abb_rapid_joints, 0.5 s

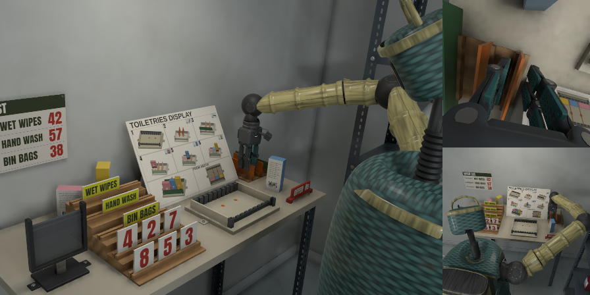R joints 123 47 46 88 113 74 -156, 820 -396 66, 0 0 -100, -8 100 0, 30. Torso joints 536. Base. Camera -192 776 659, 66 -67 -33, -69 -72 7
MoveAbsJ [123.1,47.5,46.3,87.7,113.1,74.4,-155.9], vmax, fine, tool0;
g_MoveTo 30.5;
Set_torso [536.0];
Set_base [0.0,0.0,0.0];

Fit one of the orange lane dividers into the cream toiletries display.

MoveAbsJ [122.5,47.5,46.2,87.9,112.7,73.5,-155.7], vmax, fine, tool0;
Set_base [0.1,0.0,0.0];
